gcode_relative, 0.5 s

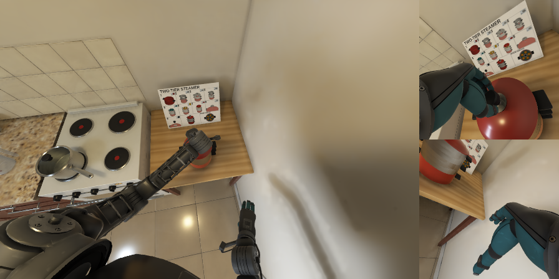R 267 -132 988, 16 -15 -98, 97 20 13, 96, tips 15 -12 123, 21 106 124, 4 106 125, -13 107 122. L 494 238 1054, -1 0 -100, -60 -80 0, 31, tips 15 -22 125, 24 -70 125, 7 -68 126, -10 -40 66. Base. Head 25 63. Camera 217 27 1750, 41 19 -89, 43 -90 0

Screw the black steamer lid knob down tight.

T2 G91 G1 X-0.7 Y-0.3 Z-2.2 A0.2 B0.0 C-34.0 S14.0
T2 M100 (thumb) 0.8 -21.6 -5.2
T2 M100 (index) -1.1 11.2 -1.9
T2 M100 (middle) -0.9 5.1 -3.2
T2 M100 (ring) 0.0 -0.6 -4.9
